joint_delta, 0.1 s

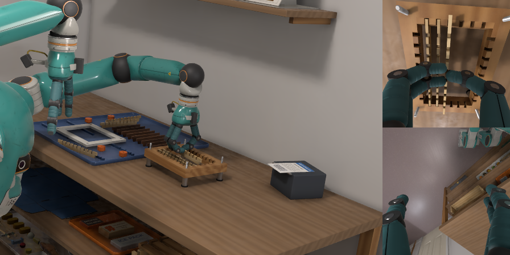R joints 67 143 2 108 -31 109 122, 292 -329 270, 0 0 -100, 0 100 0, 126, tips 0 -75 146, 12 74 147, -12 74 147. L joints 132 60 -82 81 -75 98 87, 585 168 65, -2 3 -100, 80 60 0, 0, tips 0 8 128, 12 -7 130, -12 -7 130. Torso joints 305. Base. Camera 496 -1645 637, 6 96 -26, 99 -3 11

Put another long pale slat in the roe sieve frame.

L493502499506496492502501t500483487i500516490m500513491 B500500500
